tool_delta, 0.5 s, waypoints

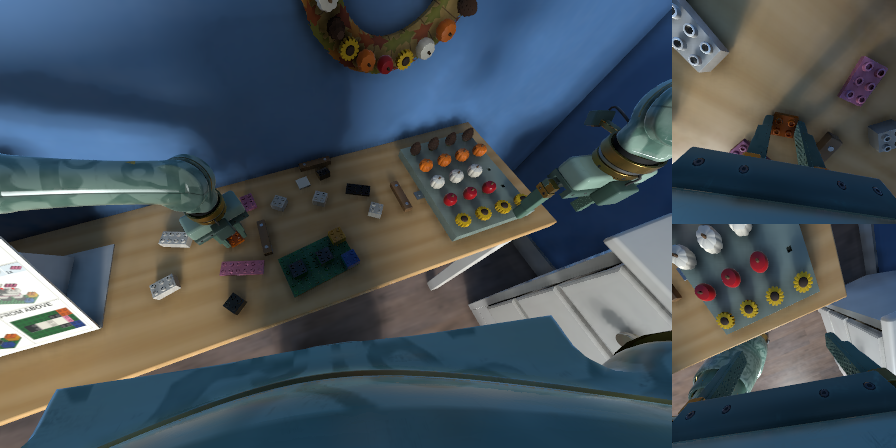R 408 391 245, 0 100 0, 99 0 13, 110. L -240 517 242, 1 100 1, 79 -1 61, 31. Base. Camera 530, 0 88 47, 100 0 0

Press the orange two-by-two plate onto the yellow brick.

R500500500 L481524448500499503469 B500500500
